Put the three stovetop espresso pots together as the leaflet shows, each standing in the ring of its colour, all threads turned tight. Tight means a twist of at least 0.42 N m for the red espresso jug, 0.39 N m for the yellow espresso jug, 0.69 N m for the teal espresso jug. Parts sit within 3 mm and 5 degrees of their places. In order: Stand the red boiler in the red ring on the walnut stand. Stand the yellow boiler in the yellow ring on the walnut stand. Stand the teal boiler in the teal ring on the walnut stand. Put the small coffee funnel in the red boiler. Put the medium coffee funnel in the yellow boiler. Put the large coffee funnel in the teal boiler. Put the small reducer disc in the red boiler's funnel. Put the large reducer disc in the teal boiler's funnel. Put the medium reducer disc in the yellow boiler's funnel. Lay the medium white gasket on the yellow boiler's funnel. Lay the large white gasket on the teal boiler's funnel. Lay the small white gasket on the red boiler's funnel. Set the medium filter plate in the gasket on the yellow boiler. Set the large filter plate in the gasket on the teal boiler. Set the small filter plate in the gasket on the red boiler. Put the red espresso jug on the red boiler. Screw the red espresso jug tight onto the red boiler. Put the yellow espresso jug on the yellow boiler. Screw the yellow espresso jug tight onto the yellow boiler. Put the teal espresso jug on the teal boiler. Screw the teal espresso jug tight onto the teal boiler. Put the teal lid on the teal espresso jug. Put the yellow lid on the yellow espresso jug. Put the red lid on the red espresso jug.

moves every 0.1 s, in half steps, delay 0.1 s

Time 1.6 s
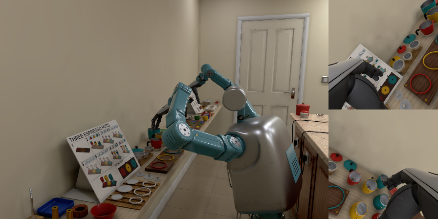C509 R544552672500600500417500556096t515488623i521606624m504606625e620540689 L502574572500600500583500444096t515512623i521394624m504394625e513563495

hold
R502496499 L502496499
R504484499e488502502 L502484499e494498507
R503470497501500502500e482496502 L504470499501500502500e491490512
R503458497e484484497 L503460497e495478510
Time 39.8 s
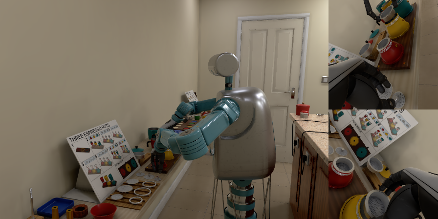C509 R504607628500600500400500496060t515509625i524585626m506584626e553567698 L494623561500600500546500411022t516472624i524435626m506435625e525564471

R499510498490500502500
R497514499488500502500
R498516501492500503500
R500516500496500501500
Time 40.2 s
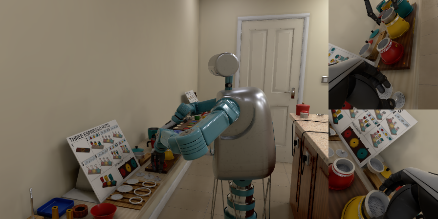C509 R504609627499600495400498497060t515509625i524585626m506584626e555569700 L494623562500600500546500411022t516472624i524435626m506435625e525564471

R502516499
R500512500
Rt499500500
R500502500t500499500i500501500m500502500
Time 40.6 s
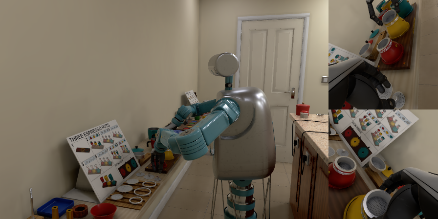C509 R504612627498600493400498497060t515509625i524585626m506584625e557571700 L494623562500600500546500411022t516472624i524435626m506435625e525564471

R500502500t500498500i500502500m500503500
Rt500497500i500503500m500504500
Rt500496500i500504500m500503500
Rt500493500i500506500m500507500
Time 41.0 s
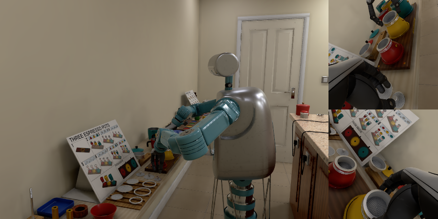C509 R504612628498600493400498497064t515508625i524586626m506587625e557571700 L494623561500600500546500411022t516472624i524435626m506435625e525564471

Ri500505500
hold
R495492498t500496500i500504500m500503500e492490496
R485482493500504500500e481484490
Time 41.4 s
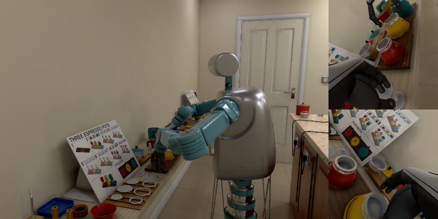C509 R504612627498600493400498497076t515501625i524592626m506593625e557571700 L494623561500600500546500411022t516472624i524435626m506435625e525564471

R460476483502508499500e464484471
R427480469504514499500e443486442
R403486457506520498500e431486421
R391490453506524498500e431486406
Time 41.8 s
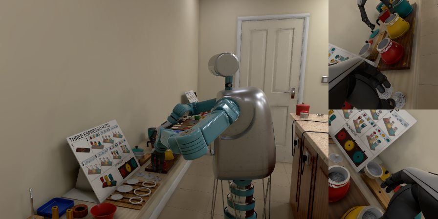C509 R495608624498600494400499502082t515498625i524595626m506595626e549568694 L494623562500600500546500411022t516472624i524435626m506435625e525564471

R389496453506524498500e439486399
R394504456506522500500e450486397
R419516466504516501500
R457528482503508501500
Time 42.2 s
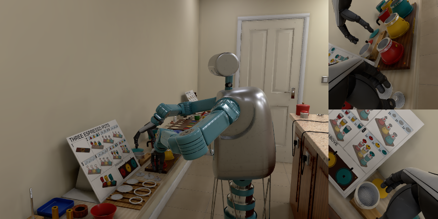C509 R472608614501600499402501519082t515498625i524595626m506595625e535564672 L494623561500600500546500411022t516472624i524435626m506435625e525564471

R485528495
R496516499
hold
hold
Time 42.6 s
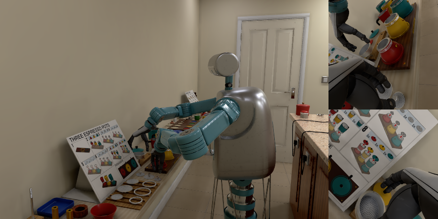C509 R466612612501600500403501523082t515498625i524595626m506595625e534566666 L494623562500600500546500411022t516472624i524435626m506435625e525564471

hold
R500512500
R500524500501502502500
R500528500
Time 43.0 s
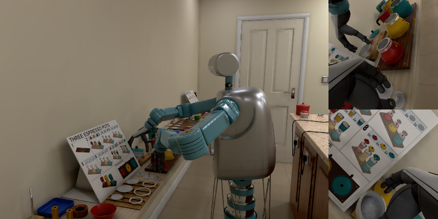C509 R466614612500600500403500523082t515498625i524595626m506595625e534567666 L494623562500600500546500411022t516472624i524435626m506435625e525564471

R502524499t500501500i500499500m500498500
R499516498t500507500i500494500m500495500
R499508498t500509500i500491500
R500502500t500503500m500495500
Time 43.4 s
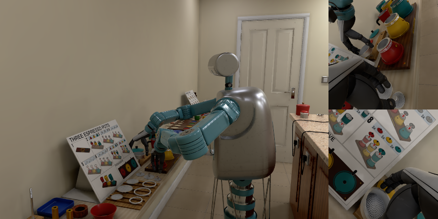C509 R466618612499600500403499524075t515502625i524592626m506592625e534569665 L494623561500600500546500411022t516472624i524435626m506435625e525564471

Rt500503500i500498500m500495500
Rt500499500i499502500m500500499
Rt500501500m500501500
hold
